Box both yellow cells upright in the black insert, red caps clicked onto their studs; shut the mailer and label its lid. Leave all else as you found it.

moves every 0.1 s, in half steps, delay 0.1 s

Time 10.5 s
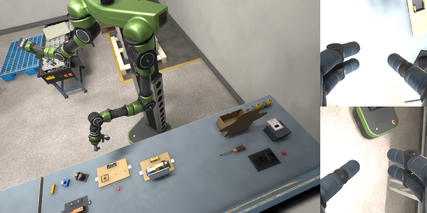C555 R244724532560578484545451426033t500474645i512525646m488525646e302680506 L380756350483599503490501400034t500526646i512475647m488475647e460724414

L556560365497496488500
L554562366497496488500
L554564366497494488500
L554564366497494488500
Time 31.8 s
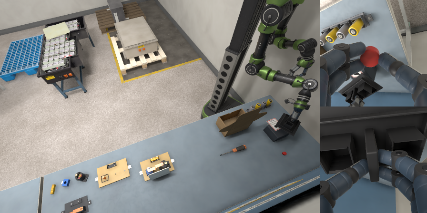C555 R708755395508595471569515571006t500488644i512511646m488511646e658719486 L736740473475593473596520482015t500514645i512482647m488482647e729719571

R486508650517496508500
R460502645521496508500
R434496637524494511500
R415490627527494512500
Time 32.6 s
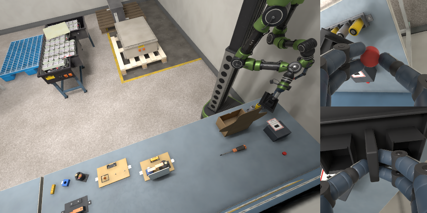C555 R692755441496600493562507578006t500488644i512511646m488511646e633716504 L736740473475593473596520482015t500514645i512482647m488482647e729719571

R364458467513540516500
R369458438508546514500
R373462417503548507500
R373472411499546498500
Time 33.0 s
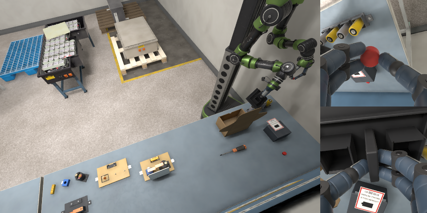C555 R669748438488599504576507564006t500488644i512511646m488511646e636715512 L736740473475593473596520482015t500514645i512482647m488482647e729719571

R365490414490538487500
R360508422482528477500 Li500509497
R361528433472522475500
R366542440464518476500
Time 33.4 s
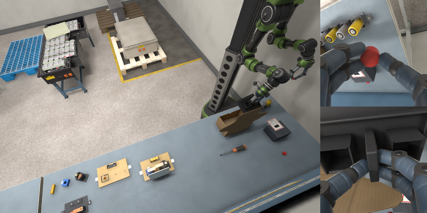C555 R647746423495600504589502545006t500488644i512511646m488511646e649717510 L736740473475593473596520482015t500514645i512482647m488482647e729719571

R382548448462514482500
R403544456464512487500
R430534469473508494500
R454522478481506497500
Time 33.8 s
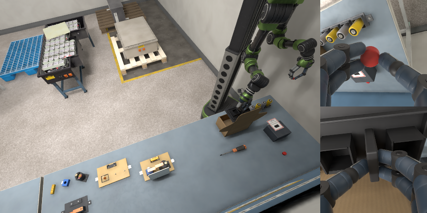C555 R627754414508598484593498537006t500488644i512511646m488511646e657717511 L736740473475593473596520482015t500514645i512482647m488482647e729719571

R474512489
hold
hold
hold
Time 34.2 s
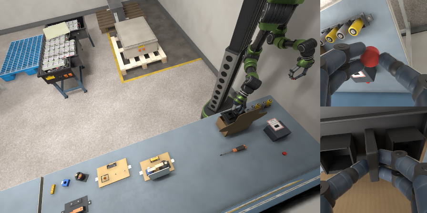C555 R621757410509597476594500535006t500488644i512511646m488511646e659717511 L736740473475593473596520482015t500514645i512482647m488482647e729719571

hold
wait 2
R500500500
hold
hold
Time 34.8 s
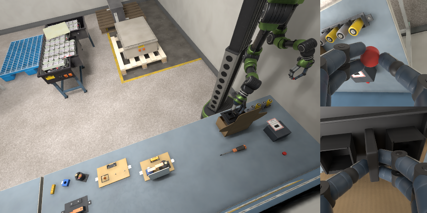C555 R621757410509597476594500534006t500488644i512511646m488511646e659717511 L736740473475593473596520482015t500514645i512482647m488482647e729719571

hold
R500500496500498496500
R503502488502498490500
R504502483503498488500
R504502483503496488500
